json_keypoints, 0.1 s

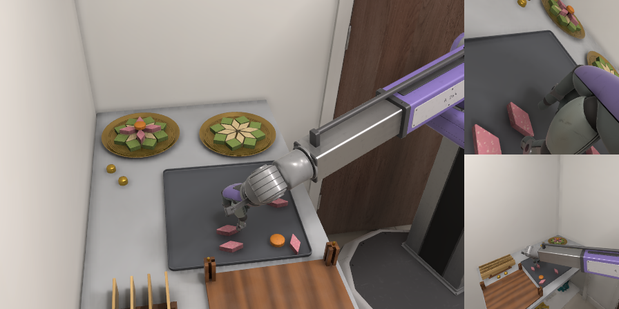R 772 -76 876, 0 0 -100, 2 -100 0, 21, tips 16 20 122, 15 76 123, 6 36 87, -8 32 79, -18 32 70. Camera 1209 662 1753, -40 -68 -61, -87 49 2
{"arm": {"points": [772.6, -75.4, 996.4, 771.7, -55.0, 876.3, 772.7, -96.4, 876.4], "thumb": [15.5, 19.5, 122.0], "index": [15.2, 75.7, 123.2], "middle": [6.2, 36.3, 86.9], "ring": [-8.4, 31.6, 78.5], "little": [-17.8, 32.1, 70.1]}}

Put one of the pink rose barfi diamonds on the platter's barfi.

{"arm": {"points": [774.8, -72.1, 995.5, 774.2, -51.4, 875.6, 775.3, -92.4, 875.5], "thumb": [15.4, 19.7, 122.0], "index": [15.1, 75.6, 123.2], "middle": [6.2, 36.5, 86.2], "ring": [-8.4, 31.5, 78.0], "little": [-17.6, 32.3, 70.8]}}
